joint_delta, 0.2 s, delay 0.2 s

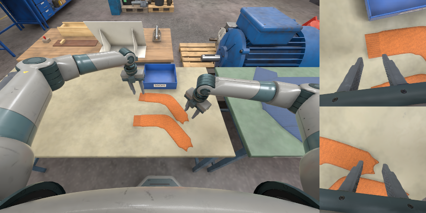R joints 67 43 -88 118 63 -82 128, 526 -180 80, 11 3 -99, -78 -62 -11, 50. L joints 78 26 -96 76 86 -73 47, 692 139 79, -1 -10 -100, -6 -99 10, 50. Torso joints 789. Base. Head 0 54. Camera 130 0 703, 58 0 -82, 0 -100 0

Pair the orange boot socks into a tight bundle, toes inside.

R452476493484452526598500 L464476503417504532432497 T501
